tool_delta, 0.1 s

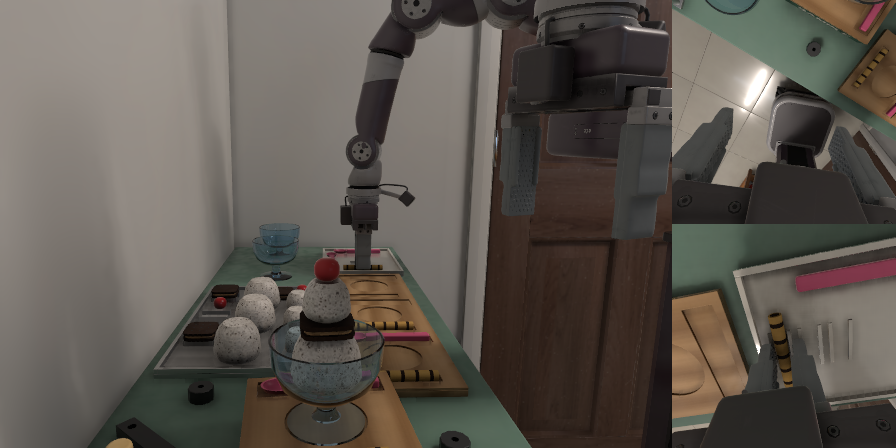R 56 247 947, 0 100 0, -4 0 100, 18. L 178 52 360, 0 100 0, -38 0 92, 94. Base. Camera 272, 0 18 98, 100 -1 0

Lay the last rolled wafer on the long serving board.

R500500504500500500500 L500500500500500500500 B500500500
